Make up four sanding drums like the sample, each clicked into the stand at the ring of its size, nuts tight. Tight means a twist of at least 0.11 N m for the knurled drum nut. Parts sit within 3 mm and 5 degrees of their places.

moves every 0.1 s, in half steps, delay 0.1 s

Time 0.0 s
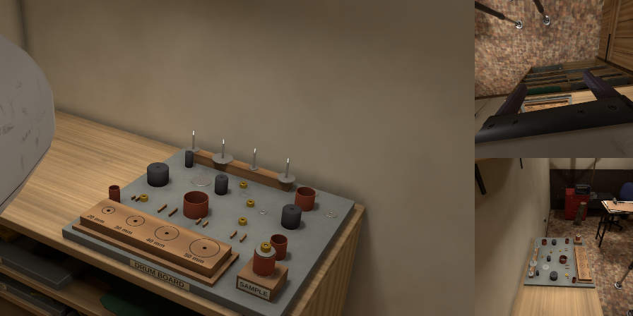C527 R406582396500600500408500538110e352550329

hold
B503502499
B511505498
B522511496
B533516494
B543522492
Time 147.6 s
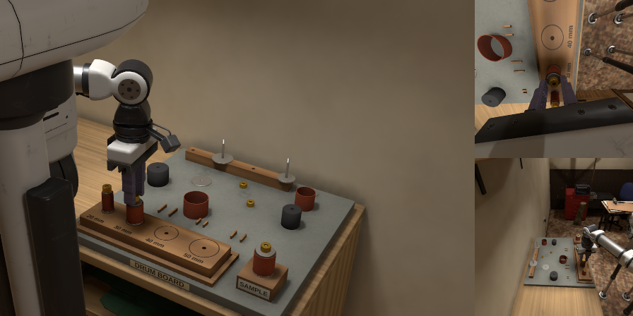C527 R459634469499600500490500400026e371572456

R500498500500382500500
R500500500502382499500e498488496
R500500500500382500500
R500500500500382500500
R500500500500382500500
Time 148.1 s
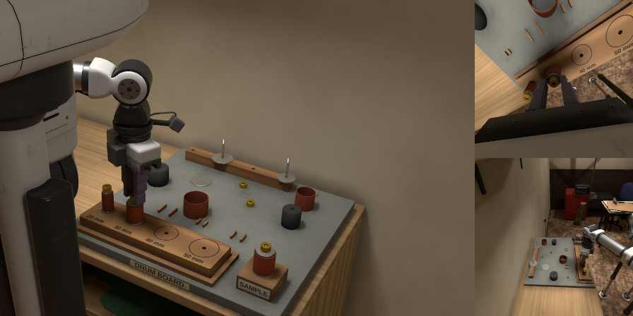C527 R459634469500600500581500442026e371568455

R499500498500384500500
R500500500500382500500
R500500500500382500500
R500500500500382500500e505478496
R500500500500382500500
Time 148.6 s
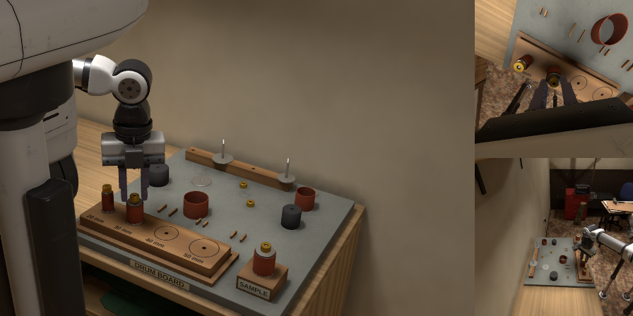C527 R459634469500600500591500541026e372561454

R500500500500386500500
R500498500500400500500
R500498500500420500500e505482496
R500500500500452500500
hold
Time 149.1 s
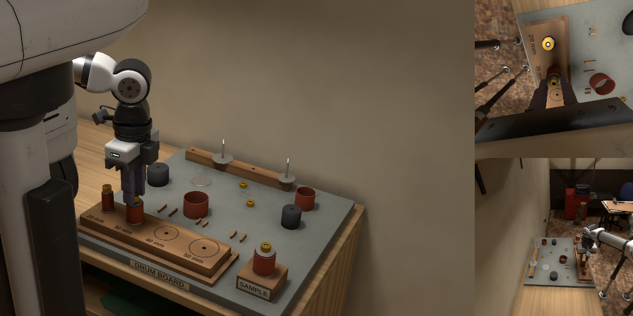C527 R459634469500600500528500596026e373556453

hold
R500500500500500500484
hold
hold
hold
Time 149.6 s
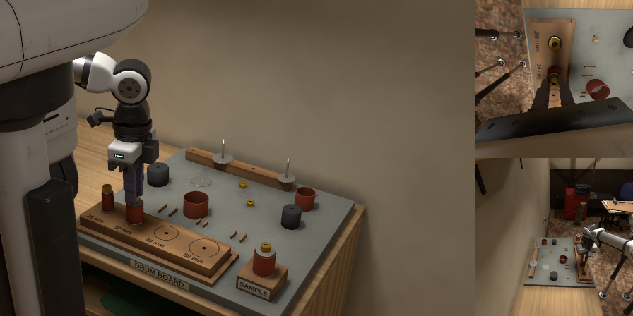C527 R459634469500600500525500597017e373556453

hold
hold
R500500500500548500500
R500500500500594500500
R500500500500616500500
R500500500500616500500
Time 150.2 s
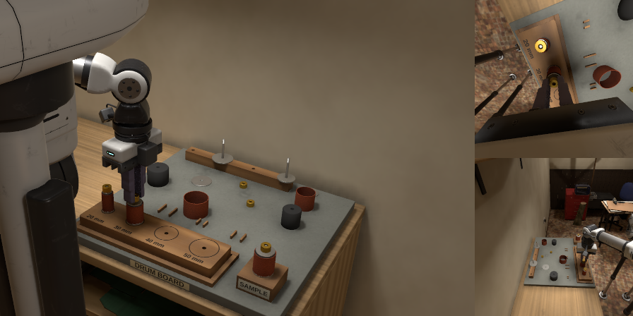C527 R459634469500600500570500572016e372559453

R500500500500618500500e494534507
R500500500500618500500
R499500498500618500500
R499500498500618500500
R499500498500618500500
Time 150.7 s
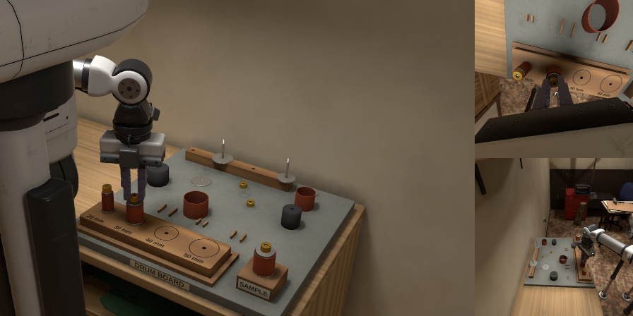C527 R459634469500600500597500476016e371566455

R500500500500618500500
R500500500500618500500
R500500500500618500500e499524503
R500500500500618500500
R500500500500618500500
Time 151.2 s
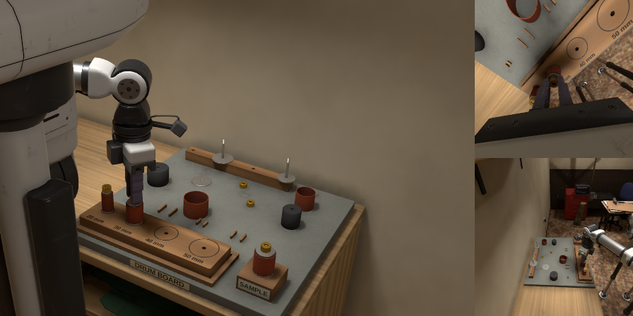C527 R459634469500600500538500407016e371570455

R498500501500618500500
R498500501500618500500
R498500501501618502500
R498500501501618502500e504520505
R499500503501618502500
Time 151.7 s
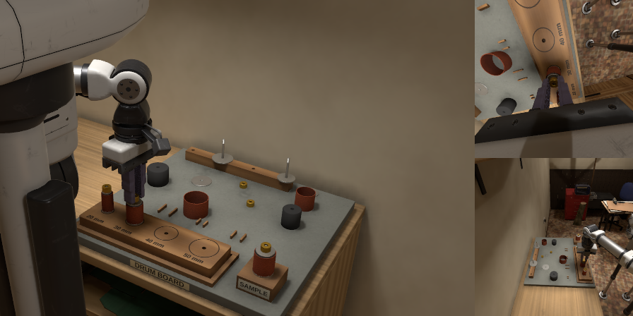C527 R459634469500600500431500428016e370576456

R499500503500618500500
R499500503500618500500
R498500501500618500500
R501500502501618502500
R501500502501618502500
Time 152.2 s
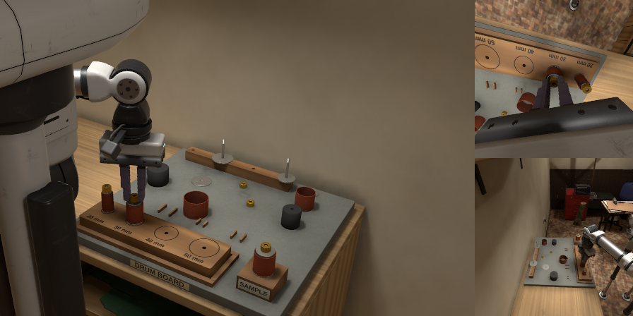C527 R459634469500600500403500524016e370580456

R501500502500618500500
R500500500500614500500
R500500500500596500500
R500500500500574500510
R500500500500546500500
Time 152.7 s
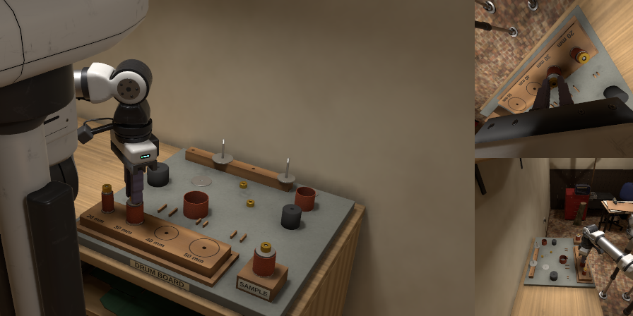C527 R459634469500600500453500588016e371583457

R500500500500516500500
R500500500500462500500
R500500500500412500500e500494500
R500500500500386500500
R500500500500382500500
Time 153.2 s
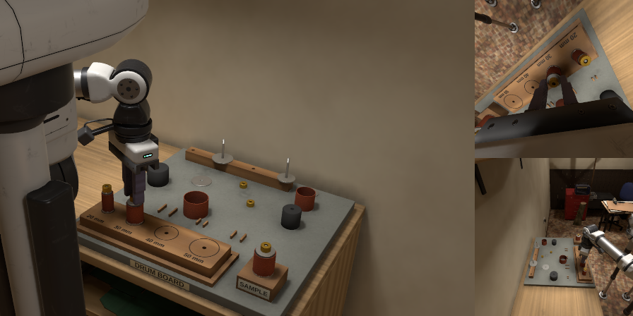C527 R459634469500600500425500566026e371582457

R500502500500382500500
R500500500500382500500
R500500500500382500500e499488498
R500500500500382500500
R500500500500382500500
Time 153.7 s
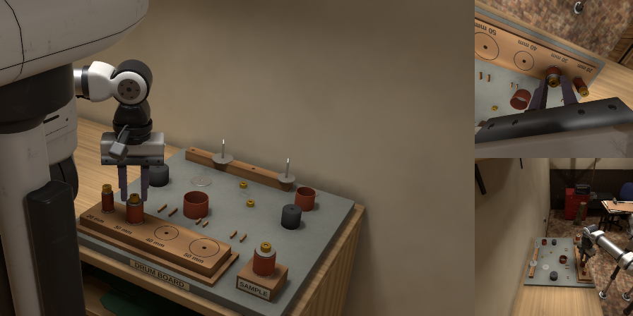C527 R459634469500600500405500468026e371578456

R500498500500382500500e497488499
R500500500502382499500
R500500500502382499500
R500502500500382500500
R500500500500382500500
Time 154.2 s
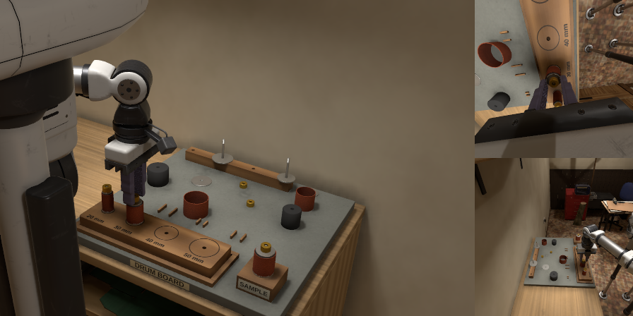C527 R459634469500600500470500405026e370575456

R500500500500382500500
R499500498499382498500
R500500500500382500500
R500500500502382499500
R500500500500382500500e503484497
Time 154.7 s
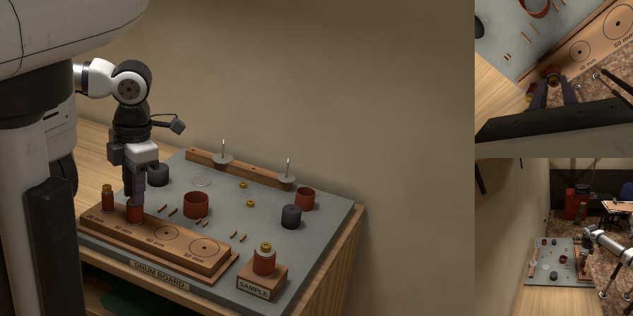C527 R459634469499600500567500426026e371570455

R500500500500382500500
R500498500500382500500
R500498500500382500500
R500500500500382500500e503480497
R500500500500382500500
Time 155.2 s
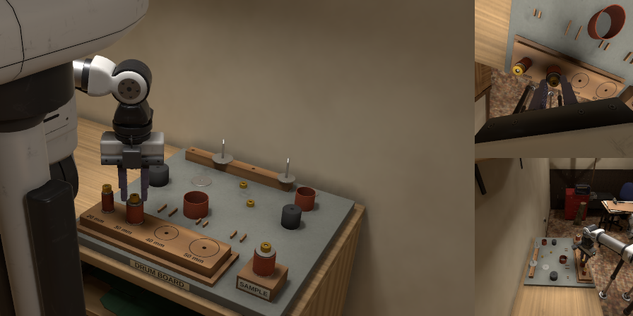C527 R459634469500600500595500532026e371563454

R502500499500382500500
R500500500500386500500
R500500500500400500500e506480498
R498500501500420500500
R500500500500454500500
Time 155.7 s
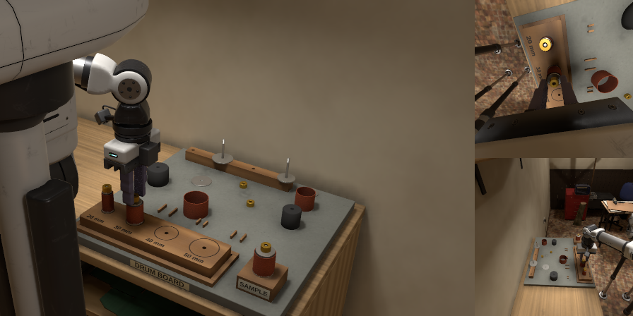C527 R459634469500600500532500595026e372557453

R500500500500482500500
hold
R500500500500500500484
hold
hold
hold
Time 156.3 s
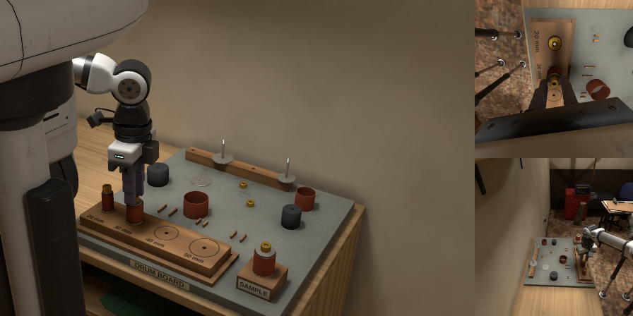C527 R459634469500600500525500597022e373557453

hold
hold
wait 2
R500500500500546500500
R500500500500594500500
R500500500500616500500
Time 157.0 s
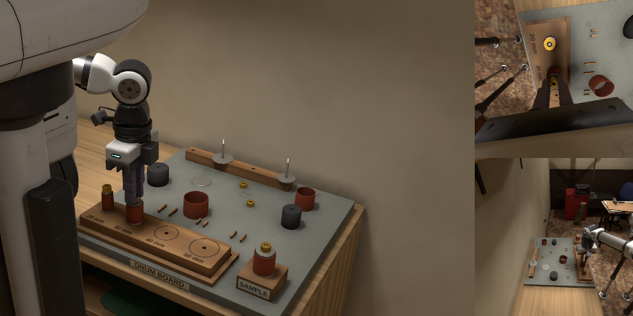C527 R459634469500600500553500585016e372559453

R500500500500618500500e496532506
R500500500500618500500
R500500500500618500500
R500500500500618500500
R500500500500618500500
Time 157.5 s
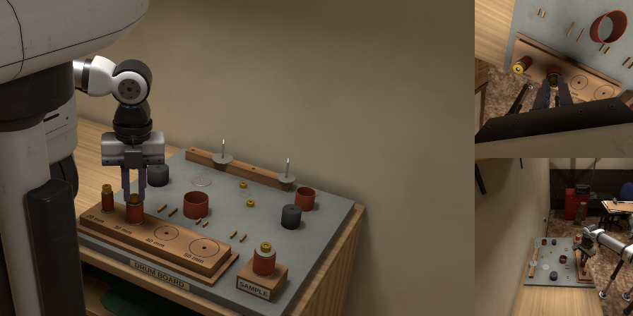C527 R459634469500600500600500496016e371565455

R500500500500618500500
R500500500500618500500
R500500500500618500500e497528503
R500500500500618500500
R500500500500618500500
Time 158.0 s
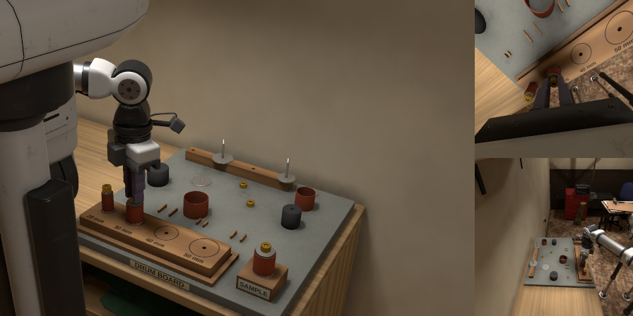C527 R459634469500600500556500417016e371570455

R500500500500618500500
R500500500500618500500
R500500500500618500500
R500500500500618500500
R498500501500618500500
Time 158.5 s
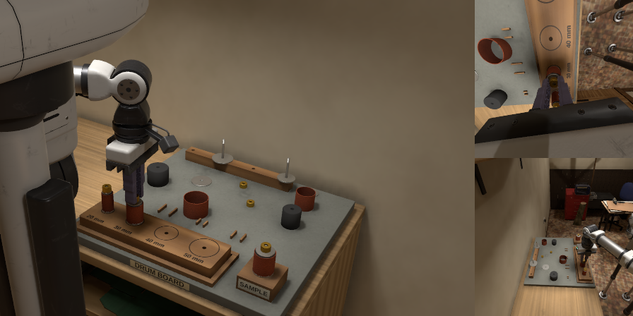C527 R459634469500600500456500410016e370575456

R498500501501618502500
R500500500501618502500e500522504
R500502500501618502500
R500502500500618500500
R500502500500618500500
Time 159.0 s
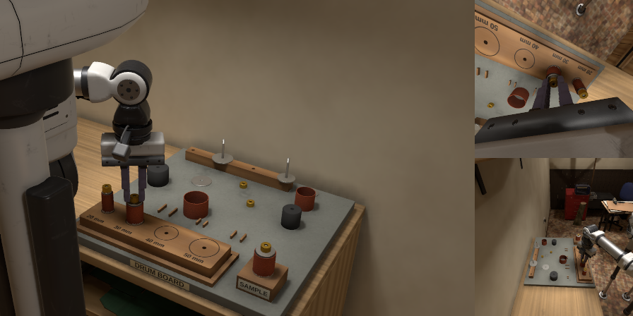C527 R459634469500600500400500503016e370580456

R500502500500618500500
R500502500500618500500
R500502500501614502500e503516503
R500502500501598502500
R500502500500576500510
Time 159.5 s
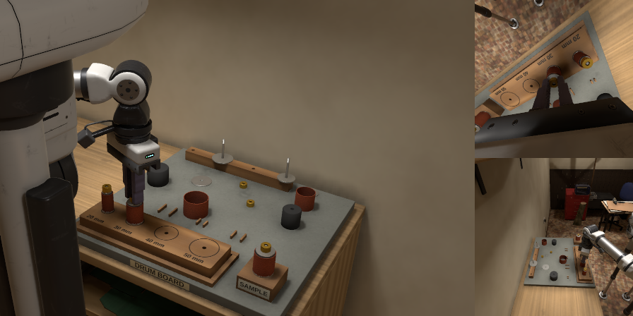C527 R459634469500600500448500585016e371583457

R500500500500546500500
R500500500500514500500
R500500500500462500500
R500500500500412500500
R500500500500386500500
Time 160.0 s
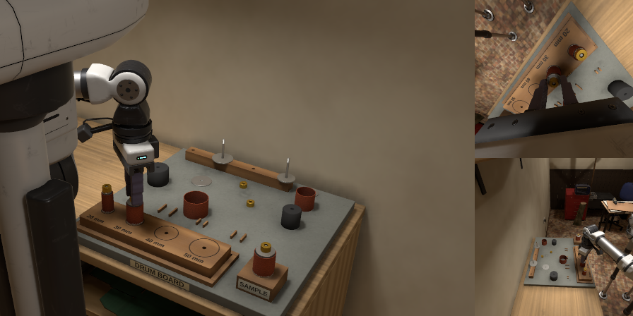C527 R459634469500600500449500586026e370583456

R500500500500382500500
R500500500500382500500e500490500
R500500500500382500500
R500500500499382498500
R500500500499382498500
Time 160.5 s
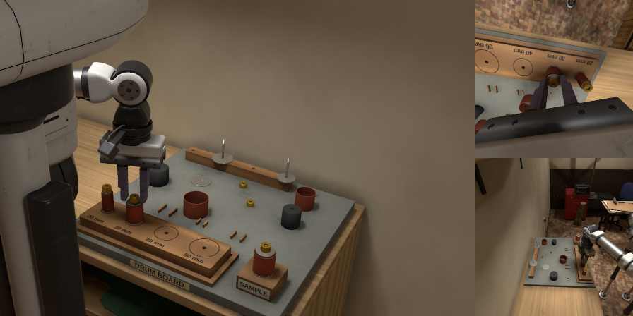C527 R459634469500600500401500489026e370579456

R500500500500382500500e500492500
R500500500500382500500
R500500500500382500500
R500500500500382500500
R500500500500382500500
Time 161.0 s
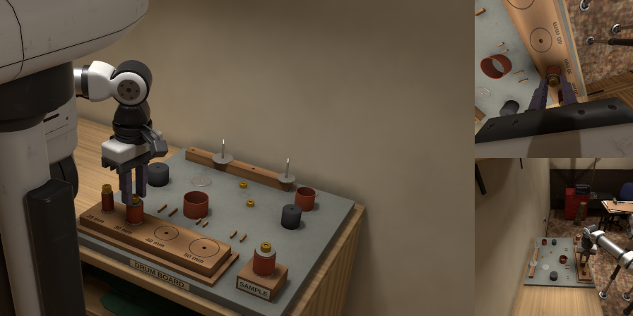C527 R459634469500600500460500408026e370575456

R500500500500382500500
R500500500500382500500
R500500500502382499500e501486497
R500500500502382499500
R500500500500384500500
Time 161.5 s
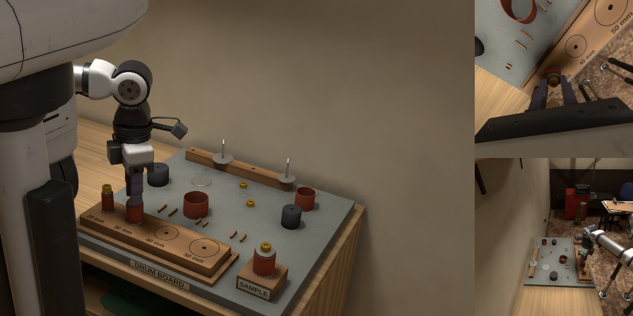C527 R459634469499600500551500414026e371571456

R500500500500384500500
R500500500500382500500
R500500500500382500500e498482496
R500500500500382500500
R500500500502382499500
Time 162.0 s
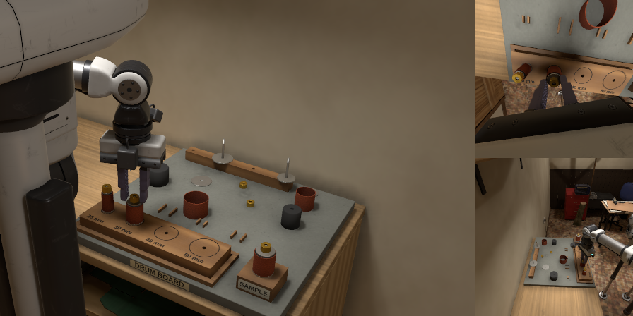C527 R459634469500600500599500510026e371565455

R500500500500382500500
R500500500500382500500e503480497
R500500500500384500500
R500500500500400500500
R500500500500420500500
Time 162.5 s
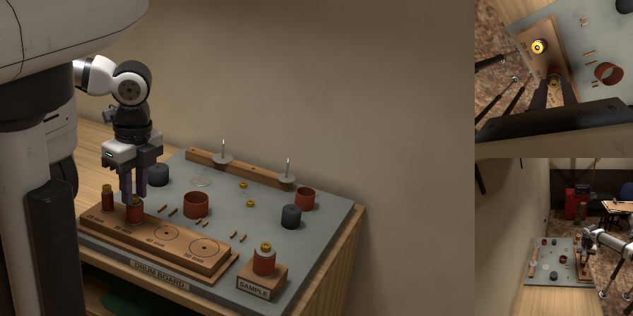C527 R459634469500600500545500589026e372559454

R500500500500452500500
hold
hold
R500500500500502500483
hold
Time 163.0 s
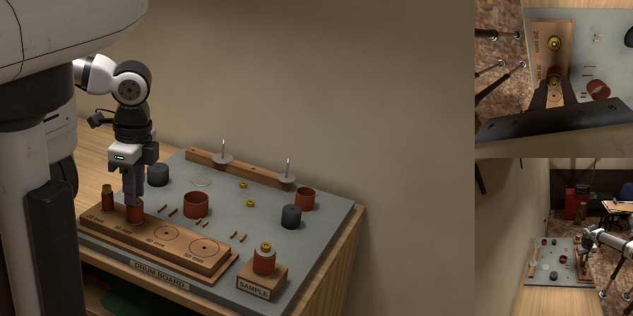C527 R459634469500600500525500597026e373557453

R500500500500500500500
hold
hold
hold
R500500500500546500500
R500500500500594500500e493526505
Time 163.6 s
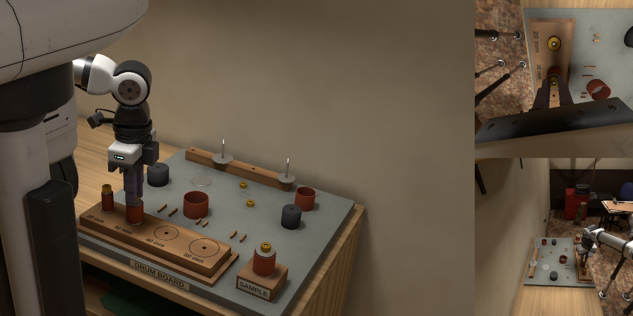C527 R459634469500600500527500596017e372558453

R500500500500616500500
R500500500500618500500
R500500500500618500500
R500500500500618500500
R500500500500618500500e497526503
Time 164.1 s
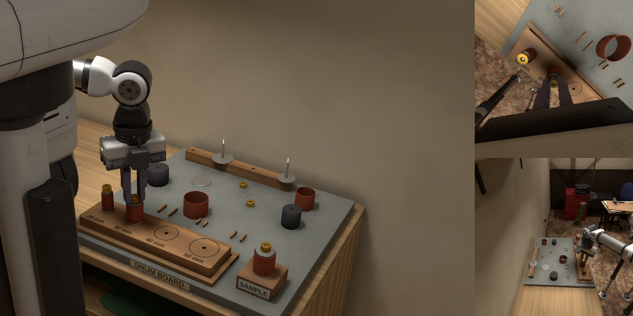C527 R459634469500600500596500527016e371564455

R500500500500618500500
R500500500500618500500
R500500500500618500500
R500500500500618500500
R500500500500618500500
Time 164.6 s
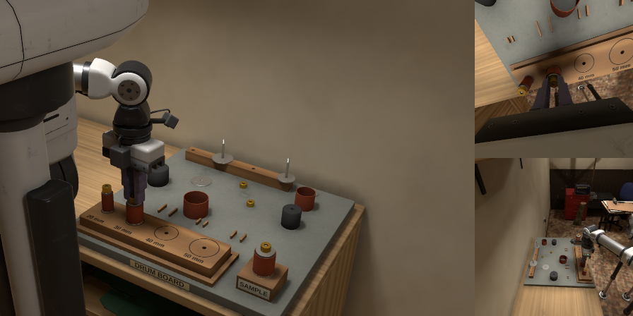C527 R459634469500600500572500430016e371570455

R500500500500618500500e499524503
R500500500500618500500
R500500500500618500500
R500500500500618500500
R500500500500618500500
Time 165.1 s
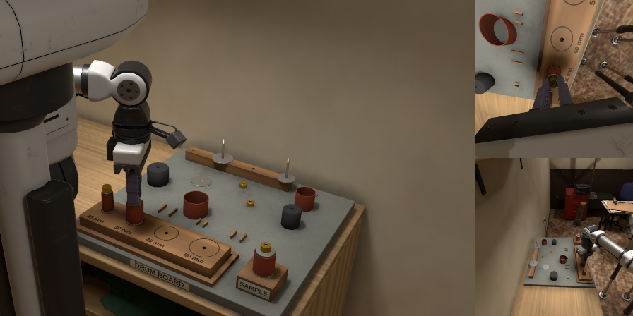C527 R459635469500600500476500403016e370575456

R500500500500618500500
R500500500501618502500
R500500500501618502500
R500500500500618500500
R500500500500618500500e501522502
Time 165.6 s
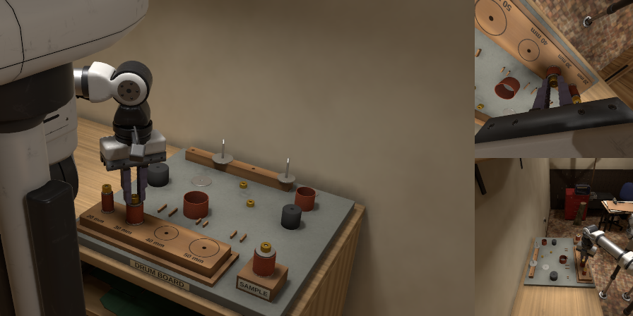C527 R459635469500600500404500472016e370579456

R500500500500618500500
R500500500500618500500
R500500500500500500500
hold
hold
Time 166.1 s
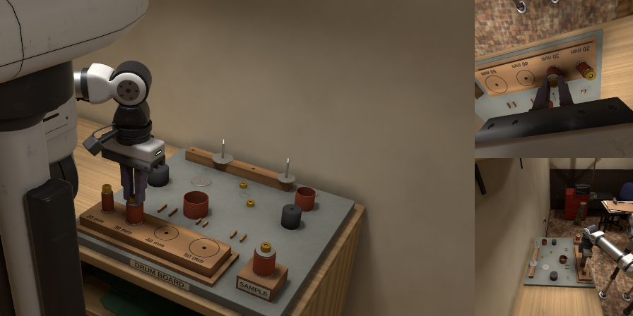C527 R459635469500600500407500537016e370581456

hold
hold
R500500500500502500500
R500500500500512500500
R500500500500524500500
R500500500500528500500
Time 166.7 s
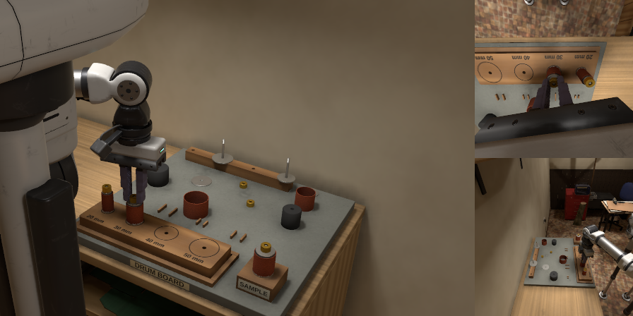C527 R459635469500600500405500531016e370581456

R500500500500526500500
R500500500500516500500
R500500500500508500510
hold
hold
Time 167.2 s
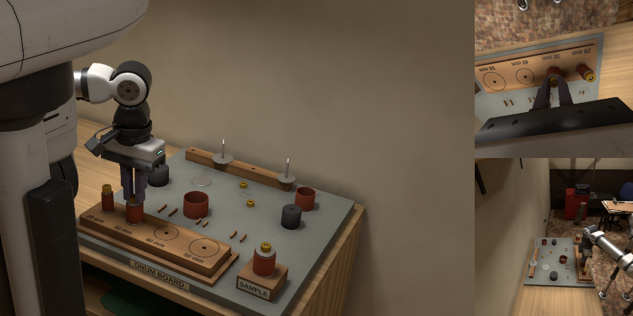C527 R459635469500600500409500542016e370581456

hold
hold
R500500500500500500500
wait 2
R500484500
R503466503
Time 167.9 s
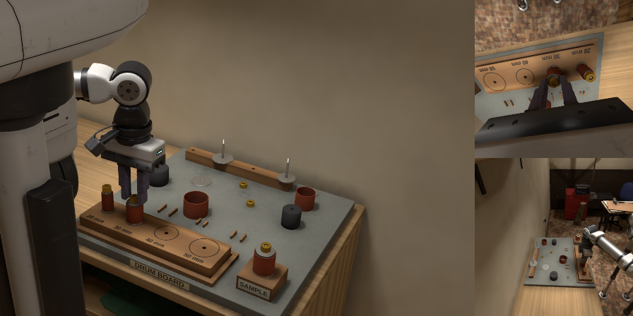C527 R459635469500600500409500543026e370580456

R515456511
R531458522500502500497
R555472538500502500497
R576486550
R590496558
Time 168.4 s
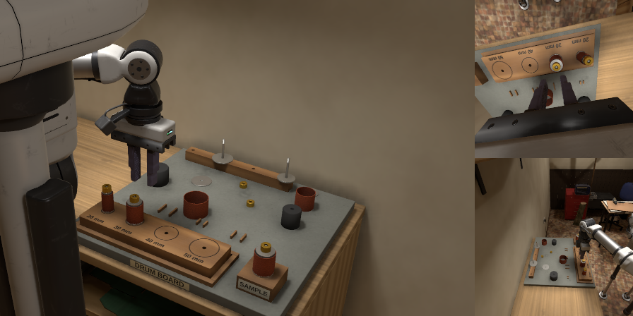C527 R465626473500600500410500543026e377575462

R594500562500502500500
R597504565
R597504565
R597504565502502499500e599506545
R597502565
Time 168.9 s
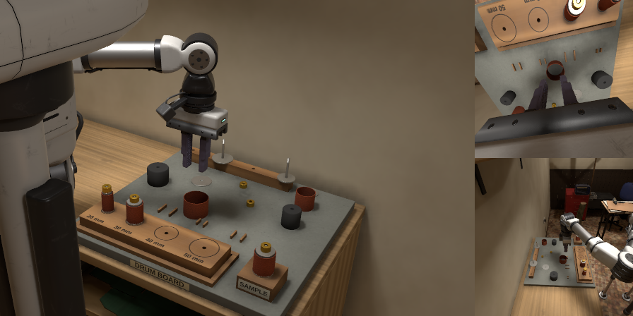C527 R489626489499600499410500544023e401573478

R597504565501502497500
R598504567
R598504567502502499500
R597504565502502499500
R595504566
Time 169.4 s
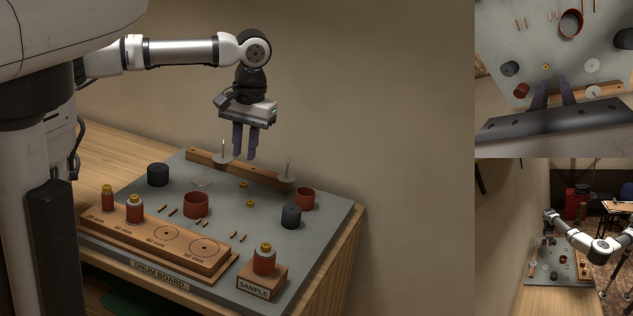C527 R516626508499600499411500546023e433574487

R592504563
R580508555502502499500
R564514544
R538520527
R517520515
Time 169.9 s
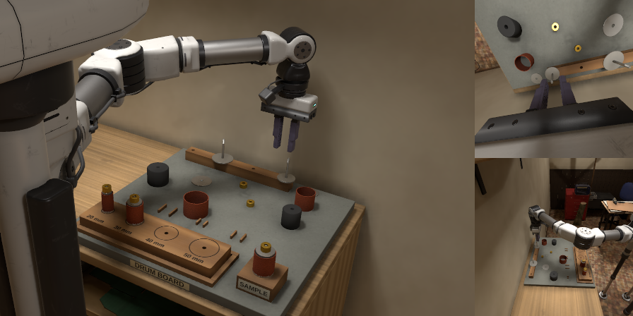C527 R536628521499600499412500547023e455575485

R503514507
hold
hold
hold
R500510500
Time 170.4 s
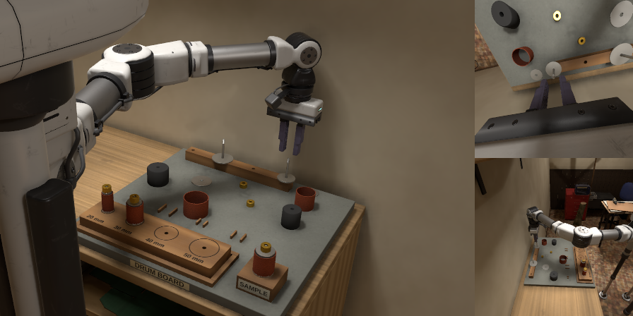C527 R537631522499600500412500547023e456576485

R500522500
R500538500
R500548500
R500546500
R500538500
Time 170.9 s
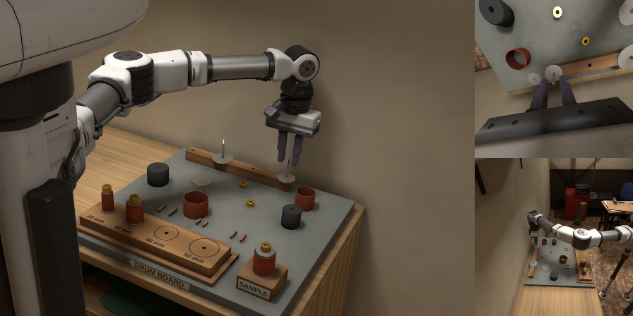C527 R537639522499600500412500547023e456580486

R500526500
R500516500
hold
hold
R500500500500500500477
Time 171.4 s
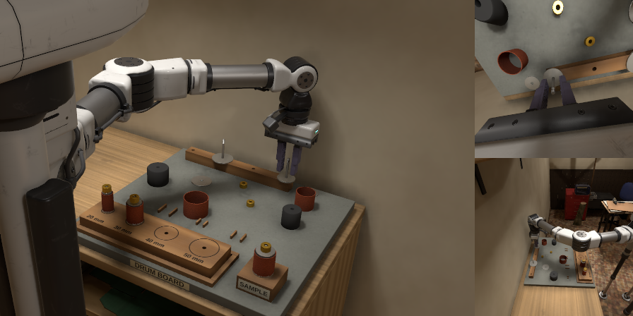C527 R537644522499600500412499547023e456583486

hold
hold
hold
hold
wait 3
R500490500
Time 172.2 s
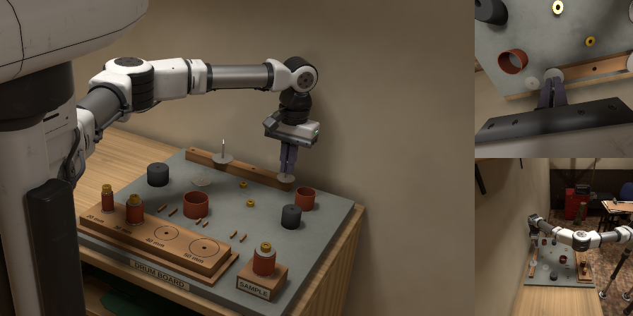C527 R537644522499600500412499547005e456583486

R499478498
R498460496
R493452494
R477456477
R457468460
